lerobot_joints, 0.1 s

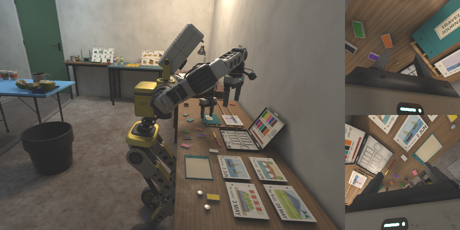R joints 137 43 -105 103 -53 100 -86, 371 -179 307, 0 1 -100, -57 -82 -1, 110. L joints 76 47 -72 135 89 -102 35, 300 146 94, 0 0 -100, 78 62 0, 65. Torso joints 312. Base. Camera 164 -1102 596, -7 92 -38, 100 9 4
{"right_j1.pos": 137.0, "right_j2.pos": 43.1, "right_j3.pos": -104.6, "right_j4.pos": 102.9, "right_j5.pos": -53.2, "right_j6.pos": 100.2, "right_j7.pos": -86.4, "right_grip.pos": 100, "left_j1.pos": 76.5, "left_j2.pos": 46.9, "left_j3.pos": -71.7, "left_j4.pos": 135.0, "left_j5.pos": 89.1, "left_j6.pos": -102.3, "left_j7.pos": 34.9, "left_grip.pos": 59, "t1.pos": 312.4, "forward.pos": 0.0, "left.pos": 0.0, "turn_left.pos": 0.0}

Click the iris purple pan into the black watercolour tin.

{"right_j1.pos": 139.9, "right_j2.pos": 51.0, "right_j3.pos": -107.3, "right_j4.pos": 105.1, "right_j5.pos": -54.8, "right_j6.pos": 103.7, "right_j7.pos": -82.3, "right_grip.pos": 100, "left_j1.pos": 79.4, "left_j2.pos": 36.7, "left_j3.pos": -77.9, "left_j4.pos": 133.8, "left_j5.pos": 87.6, "left_j6.pos": -99.9, "left_j7.pos": 37.6, "left_grip.pos": 59, "t1.pos": 312.1, "forward.pos": 0.0, "left.pos": 0.0, "turn_left.pos": 0.0}
